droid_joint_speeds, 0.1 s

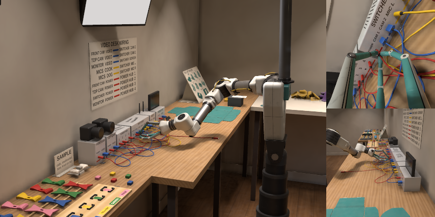R joints 84 36 -121 99 -4 -63 -62, 779 -127 41, 92 -3 -39, -39 2 -92, 7, tips 0 -15 200, 6 2 199, -6 3 199. Torso joints 343. Base. Camera -151 1937 717, 35 -91 -22, -93 -36 0

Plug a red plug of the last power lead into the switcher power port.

[-0.01, -0.04, 0.01, -0.07, 0.01, 0.03, 0.00, 1.00, 0.000, 0.000, 0.000, 0.000, 0.000, 0.000, 0.000, 0.000, 0.000, 0.000, 0.000, 0.000, 0.00]
